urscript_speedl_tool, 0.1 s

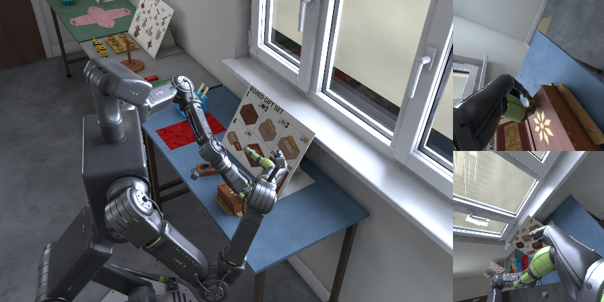R 106 857 1047, -37 -3 93, 83 44 35, 96, tips 15 -12 123, 21 106 124, 4 106 125, -13 107 122, -28 104 102. L 59 1200 1212, 40 89 24, -53 0 85, 3, tips 15 -35 124, 16 -60 125, 6 -45 63, -10 -42 56, -21 -38 54. Base. Camera 1268, 0 63 78, 100 0 0

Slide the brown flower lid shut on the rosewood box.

speedl(in_tool([0.000, 0.000, 0.000, 0.00, 0.00, 0.00]), a=5) # right
rq_move(0) # right
set_thumb([0.000, 0.000, 0.000]) # right
set_index([0.000, 0.000, 0.000]) # right
set_middle([0.000, 0.000, 0.000]) # right
set_ring([0.000, 0.000, 0.000]) # right
set_little([0.000, 0.000, 0.000]) # right
speedl(in_tool([0.000, 0.000, 0.000, 0.00, 0.00, 0.00]), a=5) # left
rq_move(232) # left
set_thumb([0.000, 0.026, 0.000]) # left
set_index([-0.001, -0.028, 0.000]) # left
set_middle([0.000, 0.000, 0.000]) # left
set_ring([0.000, 0.000, 0.000]) # left
set_little([0.000, 0.000, 0.000]) # left
set_base([0.000, 0.000, 0.00])
